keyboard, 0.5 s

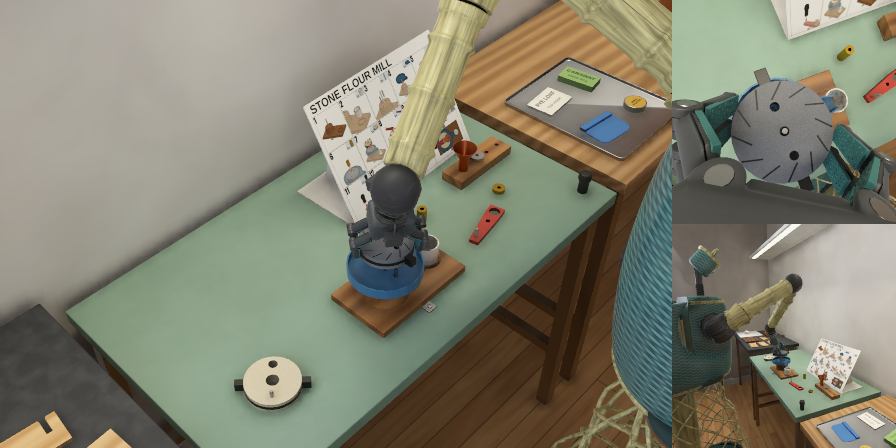R 62 1143 1156, -5 92 38, 99 0 13, 109. Base. Camera 1299, -2 69 73, 100 3 0

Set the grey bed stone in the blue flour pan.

> f11 x13
